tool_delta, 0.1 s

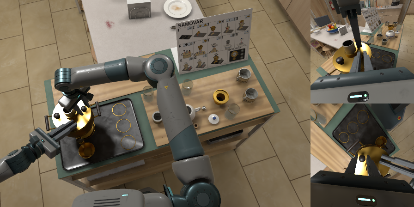R -322 1063 458, 0 100 0, -55 0 -83, 34. L -363 1066 386, 56 43 71, 79 0 -62, 11. Base. Camera 1294, 0 91 41, 100 0 0

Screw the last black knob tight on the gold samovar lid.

R500499500500500499484 L498500501500499500489 B500500500
